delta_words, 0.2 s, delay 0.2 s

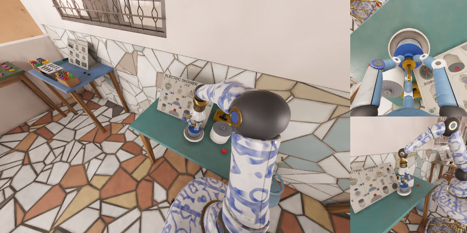R 125 578 435, 0 100 -1, 0 1 100, 22, tips 0 -19 146, 17 9 146, -17 9 146. Base. Camera 1528, 0 75 66, 100 0 0

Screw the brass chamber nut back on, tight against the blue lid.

R away 1 cw 48 close 15t500516493i482490490m519490489 B500500500
